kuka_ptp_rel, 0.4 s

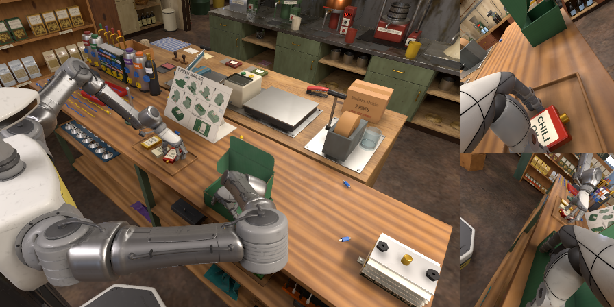R joints 82 59 -97 109 121 -35 -54, 563 -136 63, 0 2 -100, -13 99 2, 74, tips 9 -10 133, 16 112 134, 6 47 80, -11 43 71. L joints 80 71 -124 95 -5 15 81, 600 306 21, 0 0 -100, -52 86 0, 64, tips 10 4 134, 25 -67 136, 7 -87 135, -12 -70 132. Torso joints 764. Base. Camera 153 -664 935, 48 58 -65, 77 -64 0

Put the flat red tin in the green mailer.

R: GRIP(73.5)
L: GRIP(65.2)
L: SET_thumb({thumb_x 0.0, thumb_y 3.1, thumb_z 0.0})
L: SET_index({index_x 1.0, index_y -1.2, index_z 1.0})
L: SET_middle({middle_x 0.0, middle_y -1.7, middle_z 0.7})
L: SET_ring({ring_x 0.0, ring_y 3.5, ring_z 0.0})
